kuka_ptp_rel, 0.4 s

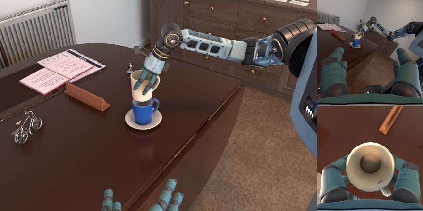R joints -20 53 33 107 -126 77 -82, 440 -539 182, 47 -11 -87, -22 -98 0, 64, tips 18 -39 131, 19 40 131, -19 41 131, -19 -42 131. L joints 45 20 -29 63 -59 94 -149, 504 44 296, -31 -95 -7, -89 27 38, 112, tips 19 66 131, 19 -66 131, -19 -66 131, -19 66 131. Torso joints 718. Camera 530 383 764, -13 -79 -60, -99 16 0

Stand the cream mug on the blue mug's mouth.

R: PTP_REL {A1 -0.13, A2 -0.14, A3 -0.16, A4 0.09, A5 -0.18, A6 -0.22, A7 0.09}
R: GRIP(49.2)
L: PTP_REL {A1 0.03, A2 -0.02, A3 0.00, A4 -0.08, A5 0.00, A6 0.03, A7 -0.03}
